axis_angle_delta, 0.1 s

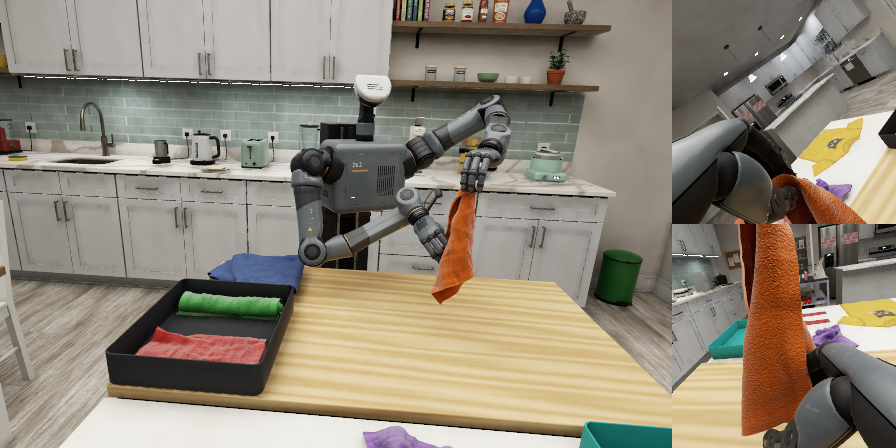R 492 67 981, 50 51 -69, 75 -65 6, 32, tips 17 23 123, 26 71 124, 6 72 124, -15 69 121. L 554 41 1186, 28 -41 -87, -49 72 -50, 1, tips 19 -42 122, 25 -60 125, 6 -58 125, -13 -54 121. Base. Camera 1382 -715 1388, -87 40 -28, 41 91 3

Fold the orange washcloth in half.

right position: 0.1 -0.1 0.0; rotation: -0.39 -0.62 0.68 0.2; gripper: 2.5; thumb: 0.1 0.7 -0.1; index: 0.0 -0.3 0.0; middle: 0.0 -0.2 0.0; ring: 0.0 -0.2 0.0
left position: 0.0 0.0 0.0; gripper: 0.0; thumb: 0.0 -1.2 -0.4; index: -0.1 1.0 -0.3; middle: 0.0 0.4 -0.2; ring: 0.0 0.0 0.0
base: 0.0 0.0 0.0
